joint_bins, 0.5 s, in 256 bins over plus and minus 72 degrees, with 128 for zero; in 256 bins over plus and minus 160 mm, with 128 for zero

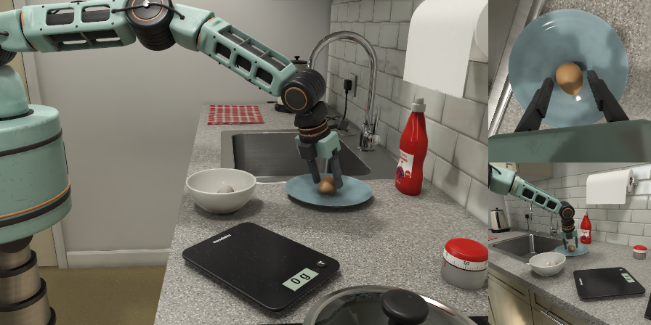R joints 46 79 -34 46 -124 -51 104, 493 -663 32, 30 -14 -94, -13 -99 11, 54. Torso joints 291. Camera -301 -1117 387, 70 63 -32, 67 -74 0

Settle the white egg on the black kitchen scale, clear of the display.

134 99 141 175 132 138 69 166 128
